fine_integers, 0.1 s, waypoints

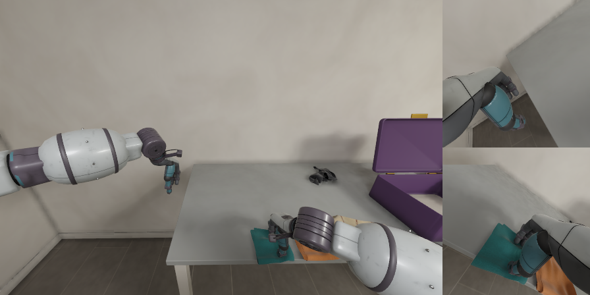R 638 -209 822, 1 0 -100, 100 0 1, 53, tips 22 24 153, 29 96 154, 6 99 154. L 827 221 944, -17 0 -99, -99 3 17, 56, tips 21 -20 153, 30 -96 154, 6 -97 154. Base. Head 0 24. Camera 238 0 1392, 91 0 -41, 0 -100 0
63844,-20897,82243,22188,22203,110,5305,2157,2391,15290,2948,9565,15426,601,9909,15407,82684,22139,94371,21053,-21640,-1819,5592,2113,-1999,15299,2990,-9597,15438,557,-9664,15447,0,0,0,0,4204

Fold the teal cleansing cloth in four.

63706,-21008,81952,22232,22226,68,4157,2221,2929,15281,2951,9119,15348,606,9173,15340,82743,22048,94310,21018,-21584,-1915,5589,2125,-1969,15300,2985,-9578,15438,551,-9655,15426,-17,-44,1,-90,4311
